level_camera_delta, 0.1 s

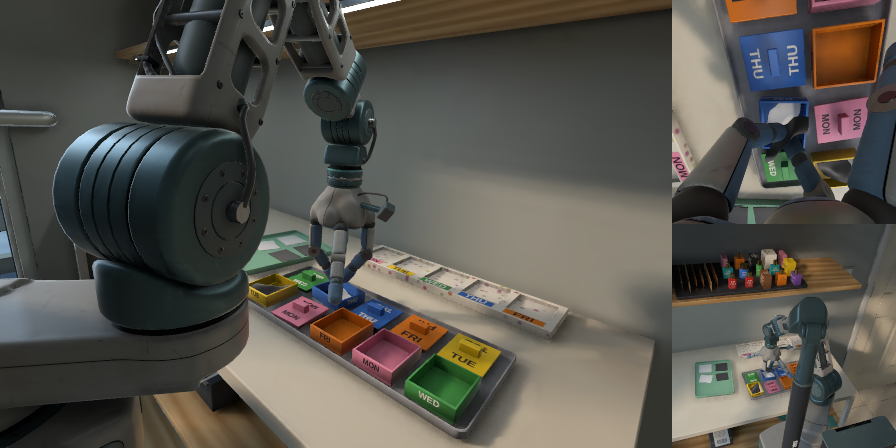R 19 262 584, 0 100 0, -100 0 7, 1, tips 0 -9 157, 126 0 136, 0 10 157, -128 0 134. Base. Camera 1102, 1 28 96, 100 -5 0

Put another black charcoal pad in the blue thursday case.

R501508500500500500499t500502499i500500500m500498499r500500500 B500500500
